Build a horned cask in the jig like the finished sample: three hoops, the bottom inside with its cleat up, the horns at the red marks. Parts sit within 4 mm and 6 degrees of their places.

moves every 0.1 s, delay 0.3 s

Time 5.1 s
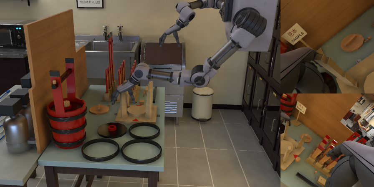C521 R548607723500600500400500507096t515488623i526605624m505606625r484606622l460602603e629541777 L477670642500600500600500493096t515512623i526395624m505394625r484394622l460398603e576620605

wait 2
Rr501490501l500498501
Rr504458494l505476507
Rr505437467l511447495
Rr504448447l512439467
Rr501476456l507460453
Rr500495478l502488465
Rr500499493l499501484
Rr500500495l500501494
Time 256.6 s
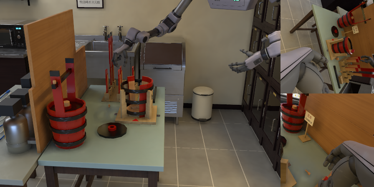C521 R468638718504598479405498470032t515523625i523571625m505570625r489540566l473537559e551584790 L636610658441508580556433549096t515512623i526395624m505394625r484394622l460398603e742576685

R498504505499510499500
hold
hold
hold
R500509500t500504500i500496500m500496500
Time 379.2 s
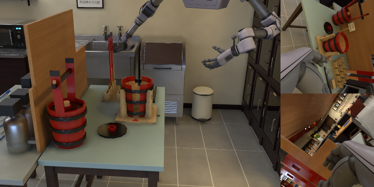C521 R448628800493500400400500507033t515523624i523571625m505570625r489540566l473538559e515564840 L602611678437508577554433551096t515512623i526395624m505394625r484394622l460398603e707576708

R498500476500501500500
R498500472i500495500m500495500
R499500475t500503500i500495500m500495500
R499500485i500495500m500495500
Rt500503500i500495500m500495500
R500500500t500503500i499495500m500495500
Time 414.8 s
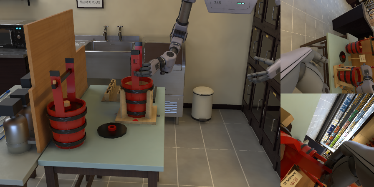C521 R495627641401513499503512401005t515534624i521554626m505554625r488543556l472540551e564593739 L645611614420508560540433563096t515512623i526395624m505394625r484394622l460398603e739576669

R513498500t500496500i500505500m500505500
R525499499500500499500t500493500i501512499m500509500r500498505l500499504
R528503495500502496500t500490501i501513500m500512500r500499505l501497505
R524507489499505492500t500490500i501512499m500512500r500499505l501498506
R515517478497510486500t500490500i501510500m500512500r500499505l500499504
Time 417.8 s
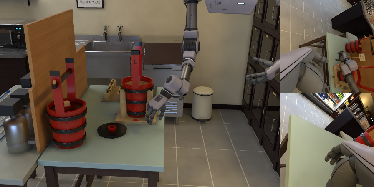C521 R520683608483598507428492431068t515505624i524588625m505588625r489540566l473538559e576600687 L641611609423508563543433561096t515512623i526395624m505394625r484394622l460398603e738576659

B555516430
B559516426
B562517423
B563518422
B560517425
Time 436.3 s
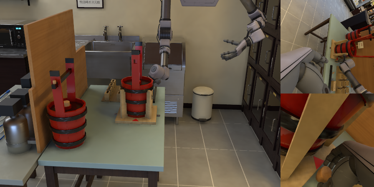C521 R502694700500600500402500479039t515519624i523572625m505573625r489540566l473538560e543597769 L635611724408508539523433570096t515512623i526395624m505394625r484394622l460398603e713576801

Rt500504500i499495500m500495500
Rt500499500i499494500m500495500
Rt500507499i500496499m500497499r500500499l500500499
Rt501518496i499493498m500494497r500500497l500500498
R500494500t502529491i499490496m500491495l500500497
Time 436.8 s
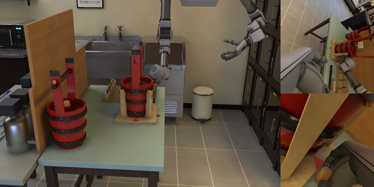C521 R502694700500600500402500479029t515522624i522566626m505566626r489540566l473538560e543597769 L635611724408508539523433570096t515512623i526395624m505394625r484394622l460398603e713576801

R500479500t503526492i499489496m500490495r500500497
R501465503t503526492i499486495m500487495r500500497l500500498
R503455507501499498500l500500498
R505451513503498496500r500500497l500500498
R508452517504498494500
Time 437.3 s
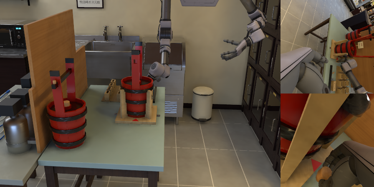C521 R503688700500600500402500479026t515525624i522566625m505566625r489540563l473538557e544599772 L635611724408508539523433570096t515512623i526395624m505394625r484394622l460398603e713576801

R511456521505496491500i499486496r500501497l500501498
R514459525506494489500
R516464527509494488500
R520473527513494485500r500501498l500501498
R521485514516498486500
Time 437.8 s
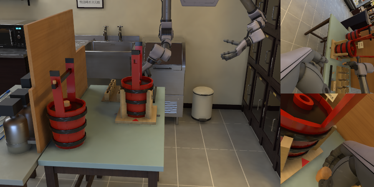C521 R507662709511599506404512474025t515525624i522565625m505565625r489540559l473538554e547601790 L635611724408508539524433570096t515512623i526395624m505394625r484394622l460398603e713576801

R517499491518508493500
R514502469515515500500r500502499l500501499
R512495456508516506500
R510487453502514511500
R508481453498511512500
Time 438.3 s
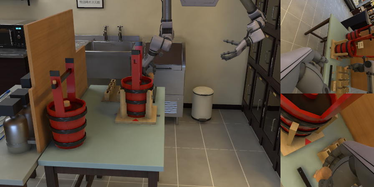C521 R518654715530591529408535483025t515525624i522565625m505565625r488542556l472539552e548601788 L635611725408508539523433570096t515512623i526395624m505394625r484394622l460398603e713577801

R506476454495509511500
R503472456492507511500
R499472459491505511500
R493473460490503510500
R482476463490502508500
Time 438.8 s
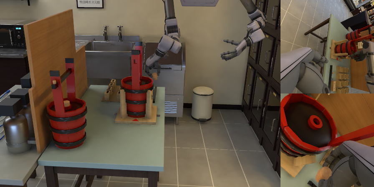C521 R522644690518596522402518505025t515525624i522565625m505565625r488543556l472540551e555594760 L635611724408508539523433570096t515512623i526395624m505394625r484394622l460398603e713576801

R470484468490501507500
R460493476492500506500
R456502486495499504500
R459507493497499502500
R469507498
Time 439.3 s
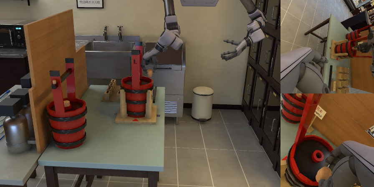C521 R512632669503600504400503508025t515525624i522565625m505565625r488543556l472540551e553587746 L635611724408508539523433570096t515512623i526395624m505394625r484394622l460398603e713576801

R481505500
R492503500
R496501500
hold
hold
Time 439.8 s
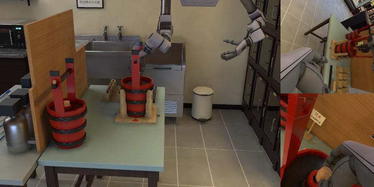C521 R495635666501600500400501507025t515525624i522565625m505565625r488543556l472540551e541585743 L635611724408508539523433570096t515512623i526395624m505394625r484394622l460398603e713576801

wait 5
R501502500499499500500t504526492
R501504500499497500500
R501505500499497500500
R501505499499498500500
R501506500
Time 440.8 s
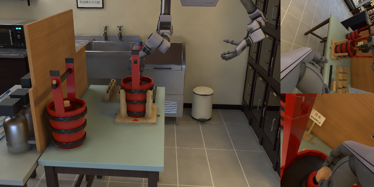C521 R495635666501600500400501507025t515525624i522565625m505565625r488543556l472540551e541586744 L635611724408508539523433570096t515512623i526395624m505394625r484394622l460398603e713576801

R501506500
R500507500
R500508500
R500510500
R500511500
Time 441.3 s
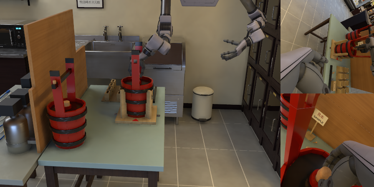C521 R496639666501600499400501503025t516525624i522565625m505565625r488543556l472540551e541586745 L635611724408508539523433570096t515512623i526395624m505394625r484394622l460398603e713576801

R500507500
hold
R500501500500499500500
hold
hold
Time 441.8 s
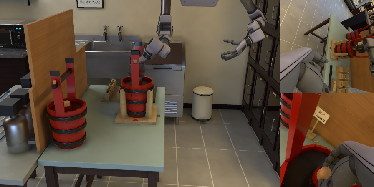C521 R495643666500600499400500503025t516525624i522565625m505565625r488543556l472540551e541586745 L635611724408508539523433570096t515512623i526395624m505394625r484394622l460398603e713576801

Rt502520495i499489497m500491497
R500500501t500507499i500496499m500497499
Rt500499500i500501500m500501500
R500499500
Ri500501500m500501500
R500496500t500500499i500501500m500501500
